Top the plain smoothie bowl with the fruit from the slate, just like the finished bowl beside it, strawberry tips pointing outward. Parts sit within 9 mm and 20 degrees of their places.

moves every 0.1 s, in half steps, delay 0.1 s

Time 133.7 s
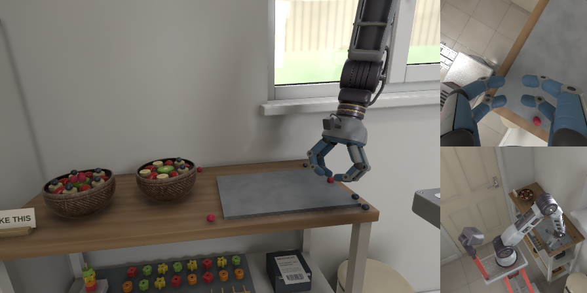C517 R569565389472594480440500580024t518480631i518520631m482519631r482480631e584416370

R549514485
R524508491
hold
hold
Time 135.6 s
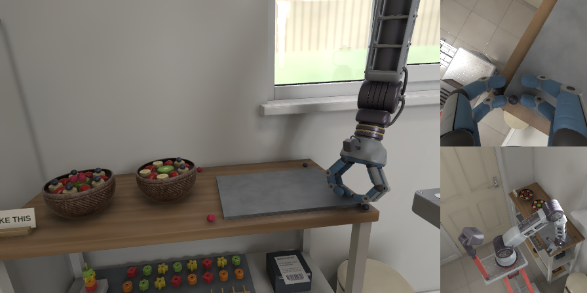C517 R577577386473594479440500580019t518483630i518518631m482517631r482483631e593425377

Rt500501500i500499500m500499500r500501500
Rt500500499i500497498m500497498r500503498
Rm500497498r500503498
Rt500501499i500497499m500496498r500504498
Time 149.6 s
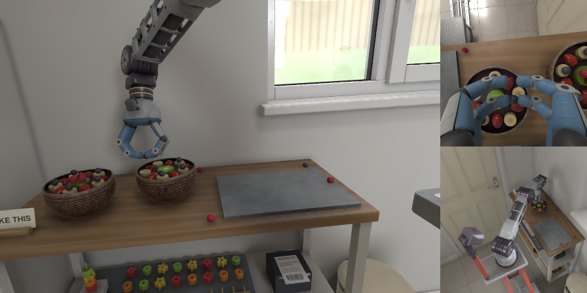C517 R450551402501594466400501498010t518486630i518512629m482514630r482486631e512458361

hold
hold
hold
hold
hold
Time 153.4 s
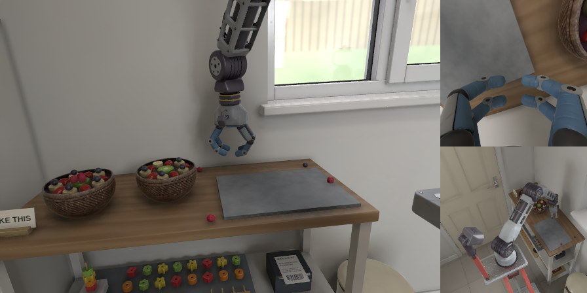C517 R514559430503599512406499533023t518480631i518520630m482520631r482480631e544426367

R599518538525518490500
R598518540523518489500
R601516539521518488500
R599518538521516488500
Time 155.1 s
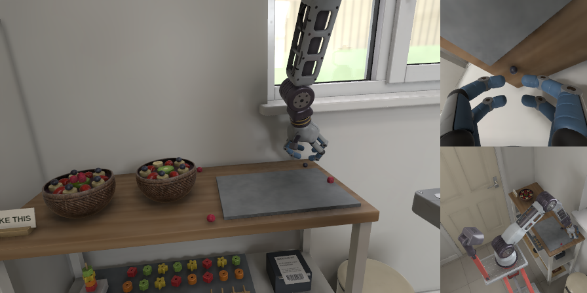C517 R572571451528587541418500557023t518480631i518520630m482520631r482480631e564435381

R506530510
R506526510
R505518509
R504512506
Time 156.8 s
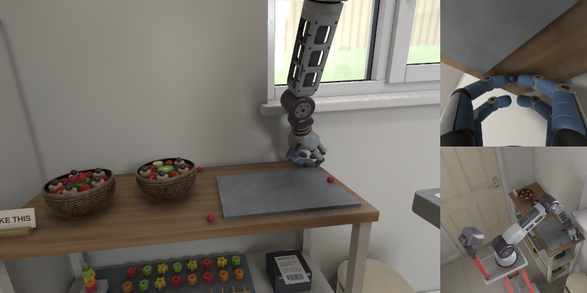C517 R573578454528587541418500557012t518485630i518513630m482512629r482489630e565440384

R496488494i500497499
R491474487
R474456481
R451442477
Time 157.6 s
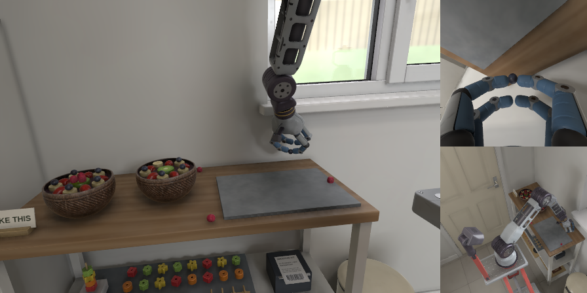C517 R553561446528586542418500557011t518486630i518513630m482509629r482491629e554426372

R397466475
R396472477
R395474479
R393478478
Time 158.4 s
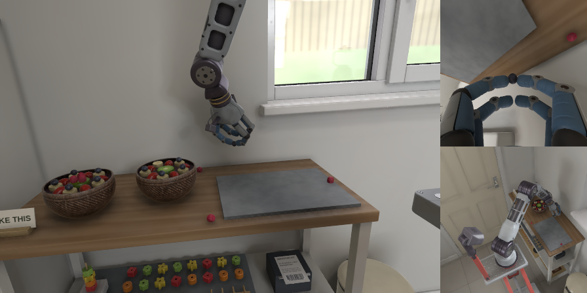C517 R507550436529586541418500557011t518486630i518513630m482509629r482491629e530427359

R390492479
R390494479
R392494480
R390496479500500500500
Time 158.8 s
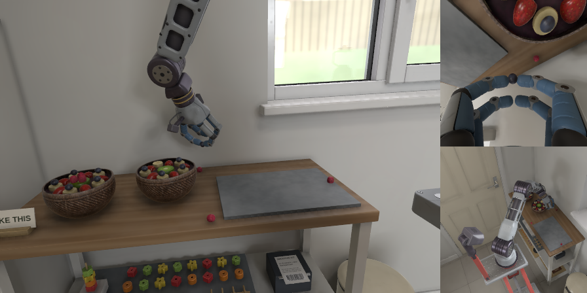C517 R484549432529586541418500557011t518486630i518513630m482509629r482491629e518434354

R392498480
R397500480
R413500483
R433502486
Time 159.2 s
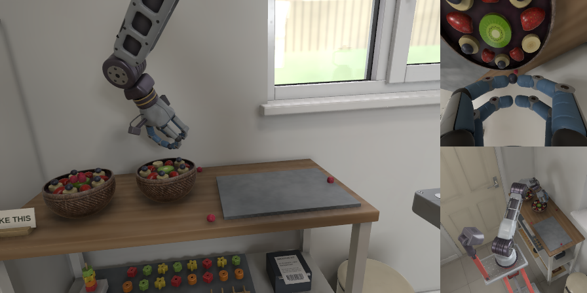C517 R462549427529586541418500558011t518486630i518513630m482509629r482491629e508446351

R461502493
R482502496
hold
hold
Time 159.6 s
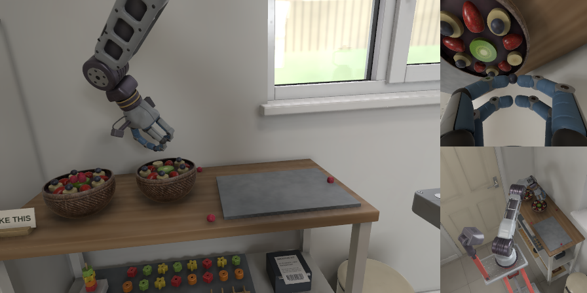C517 R457549426529586541418500557011t518486630i518513630m482509629r482491629e505450350

R502500501
hold
R500502500
R499518502
R498534504
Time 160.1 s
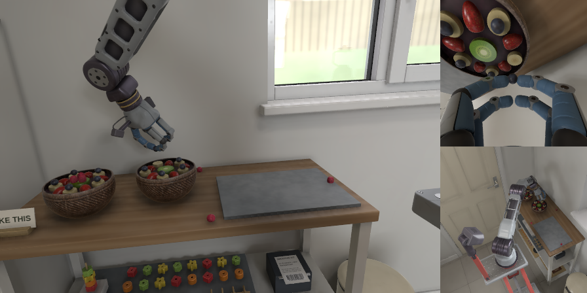C517 R457550426529586541418500557011t518486630i518513630m482509629r482491629e505450350

R498538504
R496532503497500501500
R499524502
R500514500500502500500t500501500
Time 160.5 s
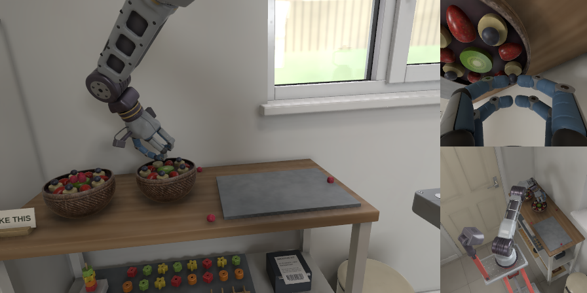C517 R457557427529587540418500558011t518486630i518513630m482509629r482491629e504456351

Ri500499500
Rt500499500i500501500
Rm500501500r500499500
R500502500t500499500i500501500m500502500r500498500
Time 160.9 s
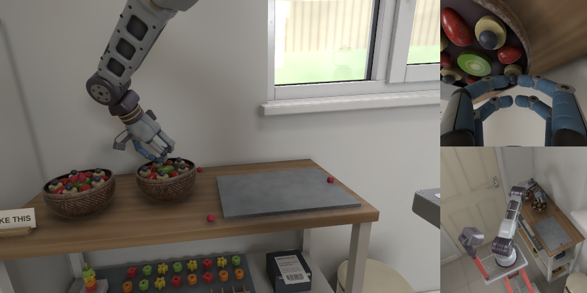C517 R457558427529587540419500558013t518485631i518514631m482509629r482491629e504456351

Rt500499500i500501500
Rt500497500i500503500m500504500r500496500
Rt500494500i500505500m500508501r500492501
Rt500495500r500492501
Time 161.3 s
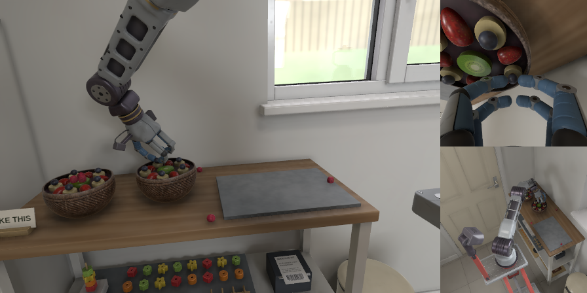C517 R457558427529587540419500558016t518483631i518515631m482512629r482488629e504456351

Rt500498500m500506501
hold
Rt500501500
hold
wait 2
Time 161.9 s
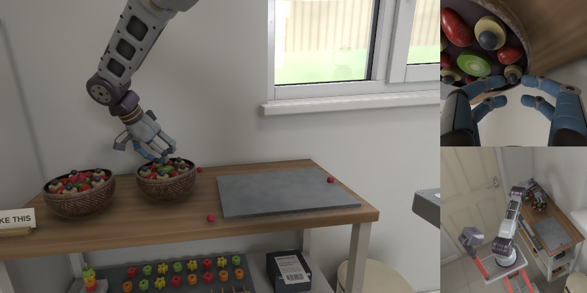C517 R457558427529587540419500558023t518480631i518519631m482519631r482481630e504456351

R502482501500498500500
R506466505500496500500t500499500i500501500m500501500r500498501
R523464522497486501500
R540478537494474504500
R545496541494468504500m500501500
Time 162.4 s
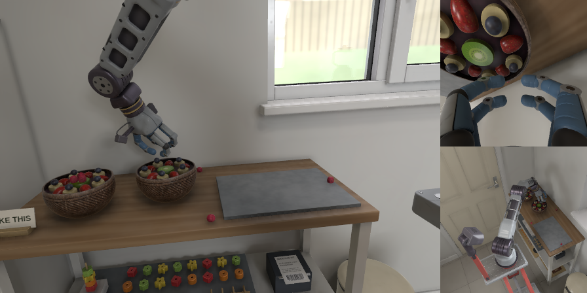C517 R459553429527587541416500554024t518480631i518520631m482520631r482480631e506451352

R539512538494466504500
R535522534492464503500
R533522533492464503500
R528528529492464503500
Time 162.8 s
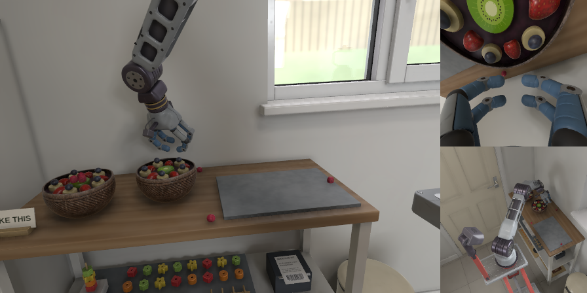C517 R468555438513590542404500528024t518479631i518520631m482520631r482479631e516443358

R528530529493464501500
R529532527493464501500
R529534527493464501500
R532540531491464500500
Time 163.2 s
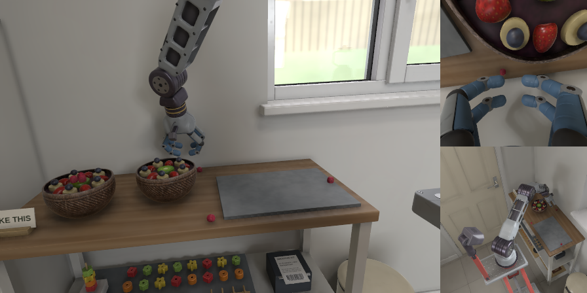C517 R473561443502592539400500505025t518479631i518520631m482521631r482479631e520444363

R532544531491466500500
R527540526496474500500
R520530518498484499500
R511516510498492499500
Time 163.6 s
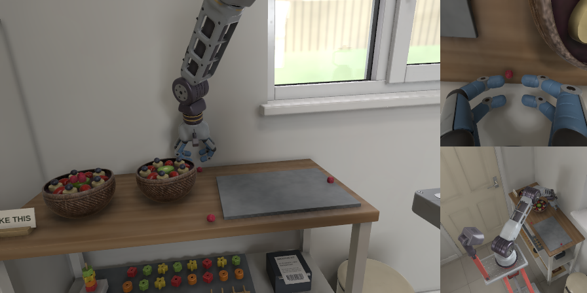C517 R479569449494594534402500482025t518479631i518520631m482521631r482479631e526449370

hold
hold
hold
R498516508
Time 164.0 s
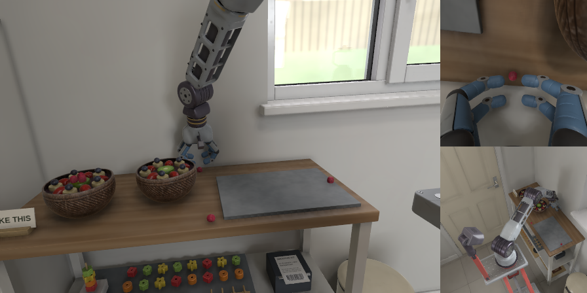C517 R481571450493594533402500478025t518479631i518520631m482521631r482479631e527450371

R499530517
R497534521
R499526517
R498518513
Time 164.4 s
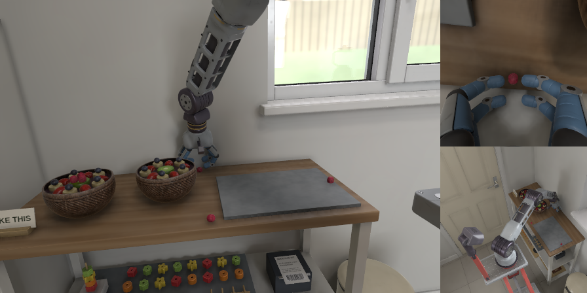C517 R480577454493594533402500478025t518479631i518520631m482521631r482479631e526458373

R498512508
hold
hold
hold
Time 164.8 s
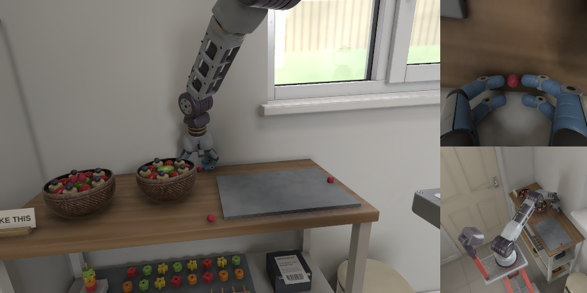C517 R480579455493594533402500478025t518479631i518520631m482521631r482479631e526460374

Rt500504500i500496500m500496500r500504500
Rt500505500i500495500m500495500r500506500
Rt500505500i500495500m500495500
Rt500503500i500494500m500495500r500506500
Rt500503500m500495500
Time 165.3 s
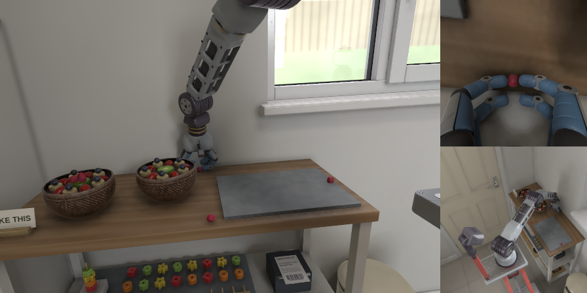C517 R480579455493594533402500478015t518484631i518516631m482516631r482485631e526460374

hold
Rt500499499i500498498m500499499r500502498
Rt500500499i500497498m500499499r500503498
R500500500t500502498i500495497m500497498r500504498
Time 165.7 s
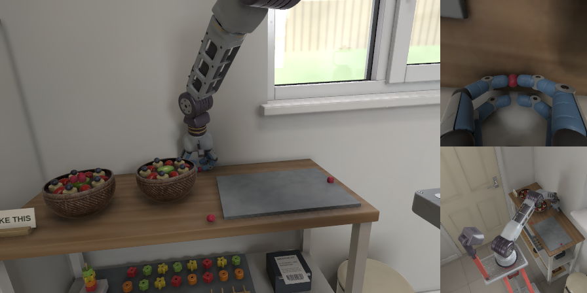C517 R480579455493594533402500478012t518484630i518513630m482512630r482489630e526460374

R500498500t500503499i500496499m500497499
R501488494
R503474484
R502452472
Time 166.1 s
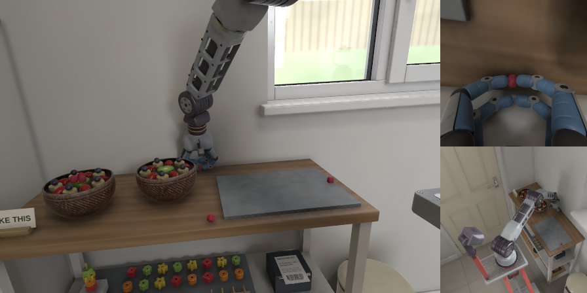C517 R480576453493594533402500478011t518485630i518512631m482510629r482492629e526456373

R496430461
R488418446
R478418434
R467430425500502500500
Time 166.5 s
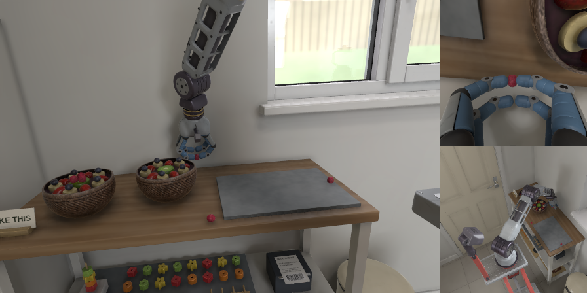C517 R478560443493594534402500478011t518485630i518512631m482509629r482492629e526439365

R458444416
R455460412
R454474414
R460488426
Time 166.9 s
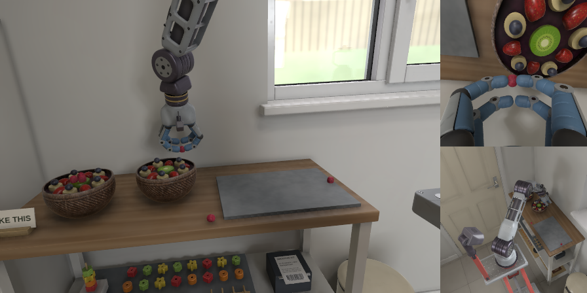C517 R470551427493594534402500479011t518485630i518512631m482509629r482492629e523430356

R472498447
R486502469
R493502488
hold
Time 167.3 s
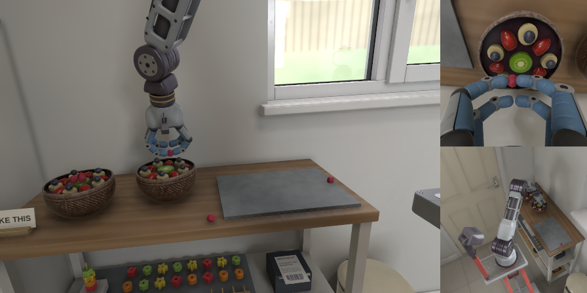C517 R464550416493594534402500479011t518485630i518512631m482509629r482492629e520426349

R500502500
hold
R500508500
R499522502
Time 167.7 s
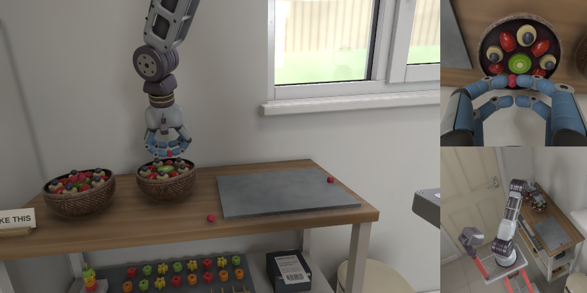C517 R464551416493594533402500479011t518485630i518512631m482509629r482492629e520426349

R497532501500502500500
R498532499
R500524500
R499516502
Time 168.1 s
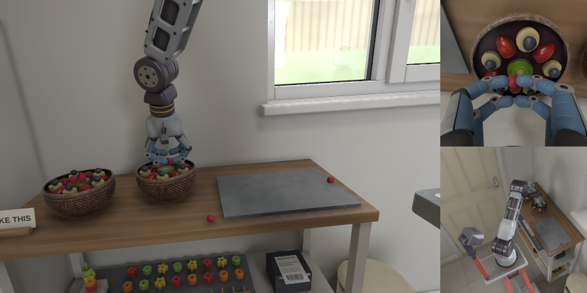C517 R464558416493594533402500480011t518485630i518512631m482509629r482492629e517431351

R499508502t500501499i500498499
Rt500501500i500499500
Rt500499500i500501500m500501500r500499500
Rt500499500
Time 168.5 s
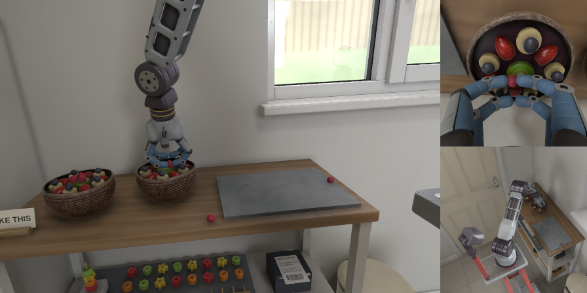C517 R464559417493594533402500480011t518485631i518512631m482509629r482492629e517431351

Rt500498500i500502500m500502500r500498500
Rm500502500r500498500
Rt500495500i500505500m500506500r500494500
Ri500506500m500508501r500491501
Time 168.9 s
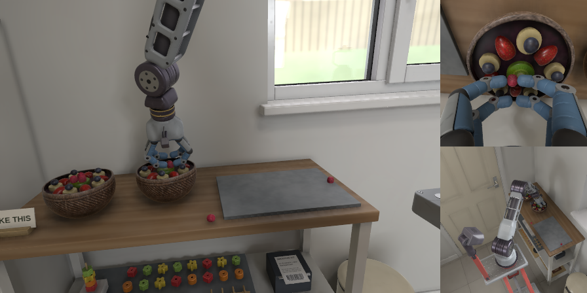C517 R464559417493594533402500480016t518482631i518515631m482512629r482489629e517431351

Rt500497500
Rm500505501r500494501
Rt500501500r500497501
hold
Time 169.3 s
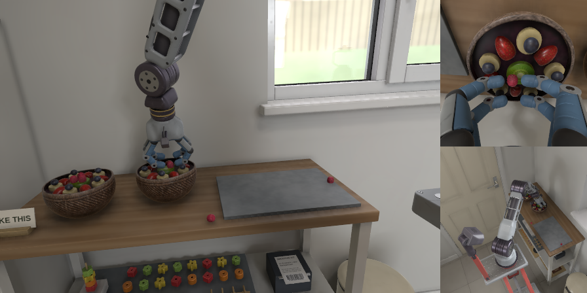C517 R464559417493594533402500480024t518479631i518519631m482519630r482481630e517431351

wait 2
R503484499
R510468498t500499500i500501499m500501500r500499500
R540466499496504500500
R572476498492508498500
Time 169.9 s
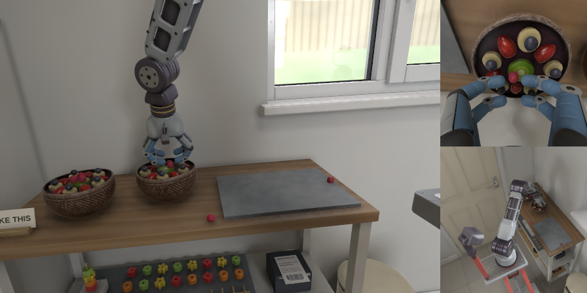C517 R465554416493594533402500480024t518480631i518520631m482520630r482480631e520427350

R591486499490514498500
R599496496487516498500
R604504496483518499500
R603506493481522498500
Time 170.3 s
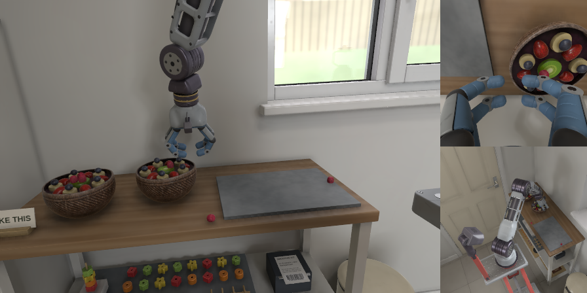C517 R486552416497597526400499490025t518479631i518520630m482520630r482480631e531420353

R601510492478524499500
R601512492478526501500
R601514492478526500500
R599516492478526501500
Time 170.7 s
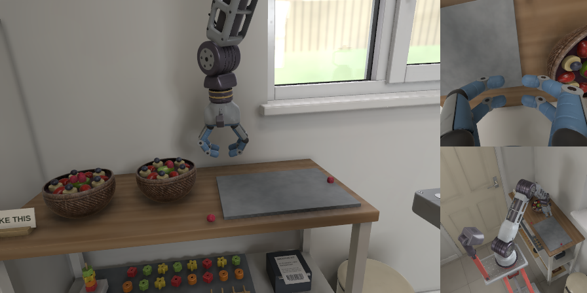C517 R505554414500599513400499506025t518479631i518520630m482520630r482480631e539418357

R596516492477528502500
R595516492476528504500
R595516492477528507500
R596518492479528508500
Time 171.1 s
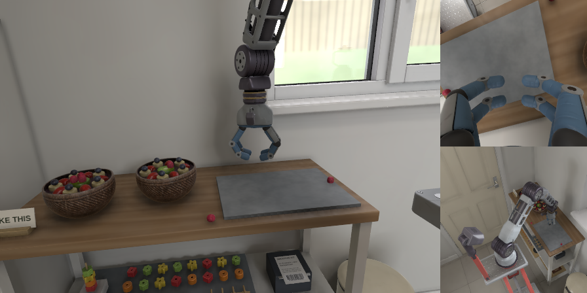C517 R529558412498600494404500529025t518479631i518520630m482520630r482480631e554418366

R598518493479526508500
R600518494479526508500
R602520495481524508500
R601522497484522510500
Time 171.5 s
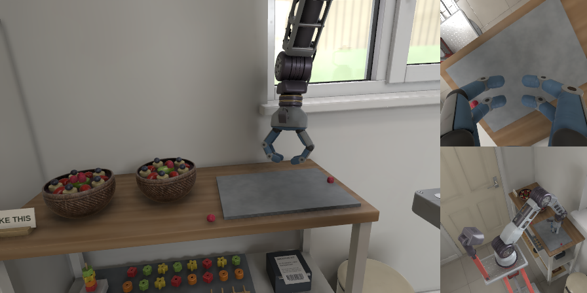C517 R550562410489597480412500547025t518479631i518520630m482520630r482480631e570421373

R596522499488518507500
R586520501491514505500
R566516500494508504500
R547512500495506502500
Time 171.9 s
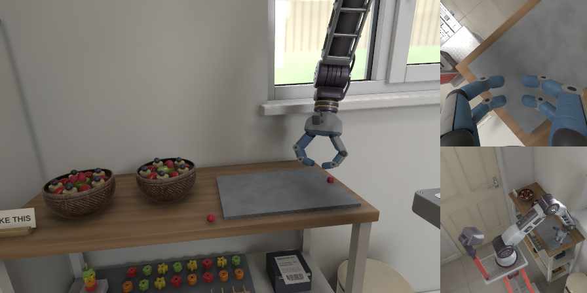C517 R569566409481594473418500558025t518479631i518520630m482520630r482480631e584426377

R522508499
hold
hold
R502516501
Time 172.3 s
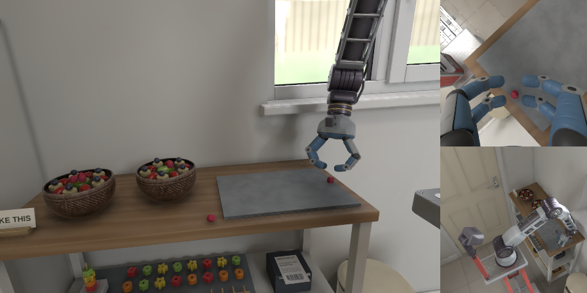C517 R574568409480594472419500559025t518479631i518520630m482520630r482480631e586427378

R501532503
R501538503
R500532500502500501500
R500522500
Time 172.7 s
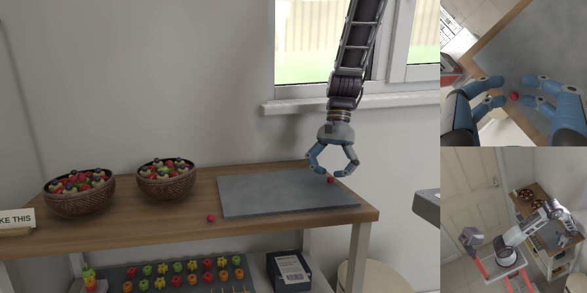C517 R574574409480594472419500559025t518479631i518520630m482520630r482480631e586432381

R500514500
hold
hold
hold
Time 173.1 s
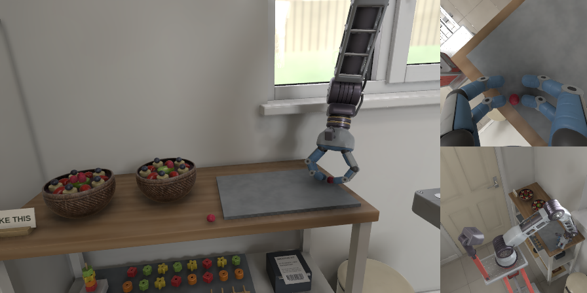C517 R574576409480594473419500559025t518479631i518520630m482520630r482480631e586433382

Rt500504500i500497500m500497500r500503500
Rt500506500i500495500m500496500r500505500
Rm500496500
Ri500495500m500496500r500505500
Rt500502500m500496500
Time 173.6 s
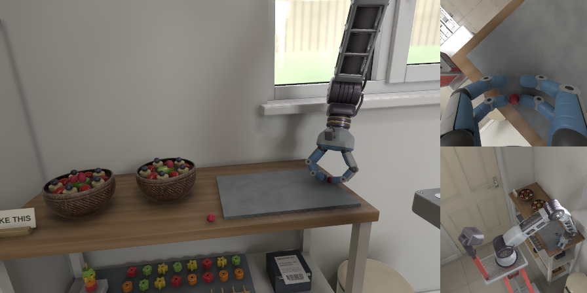C517 R574576409480594473419500559016t518484631i518517630m482517630r482483631e586433382

Rt500500499i500497499m500497499r500503499
hold
Rt500501499i500497499m500497499r500504498
hold
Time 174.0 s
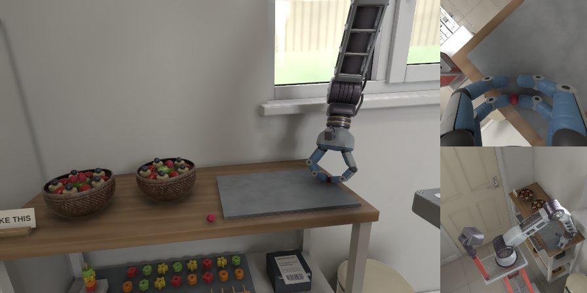C517 R574576409480594473419500559011t518485630i518513629m482515630r482486630e586433382

R500498500t500501500
R497490501r500503499
R494478499
R477464498
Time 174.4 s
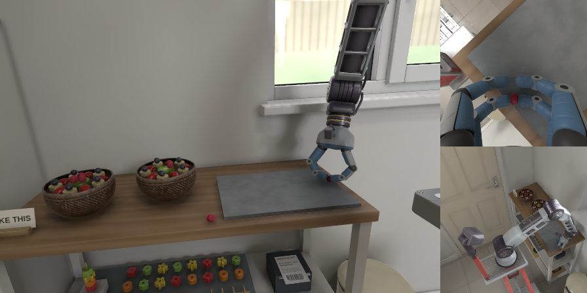C517 R573575410480594473419500559008t518486630i518511629m482515630r482487630e586433382

R453450497
R428444497
R414446495
R403456494
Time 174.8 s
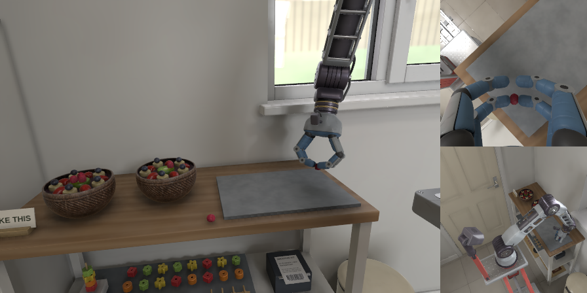C517 R559563409480594473419500559008t518487630i518511629m482515630r482487630e577423375

R399462494
R398470496
R396474495
R393478496
